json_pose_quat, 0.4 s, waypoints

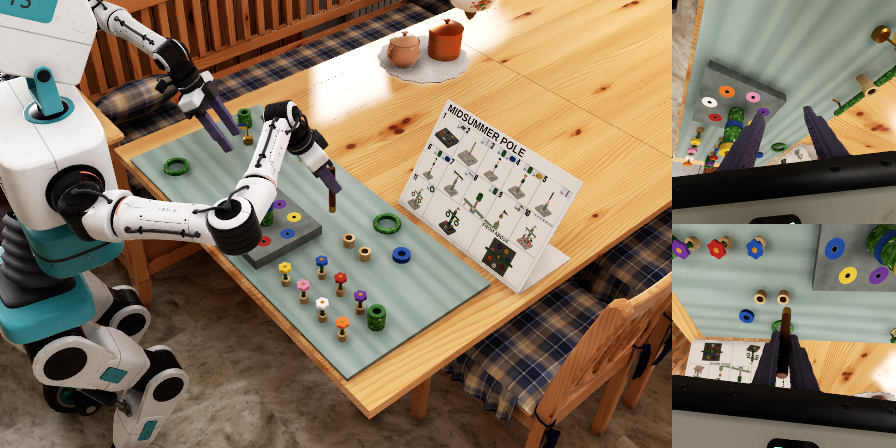R 582 -275 214, 46 -2 -89, 4 100 0, 15. L 483 48 183, 37 -33 -87, 68 73 0, 60. Base. Camera -152 -1432 1351, 40 62 -68, 84 -54 0
{"right": {"position": [0.582, -0.275, 0.214], "rotation": [0.238, 0.021, 0.971, -0.005], "gripper": 0.015}, "left": {"position": [0.483, 0.048, 0.183], "rotation": [0.239, 0.352, 0.900, -0.092], "gripper": 0.060}, "base": [0.000, 0.000, 0.000]}

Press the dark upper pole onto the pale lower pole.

{"right": {"position": [0.506, -0.167, 0.280], "rotation": [0.233, -0.049, 0.971, 0.013], "gripper": 0.000}, "left": {"position": [0.539, 0.187, 0.152], "rotation": [0.267, 0.268, 0.922, -0.077]}}
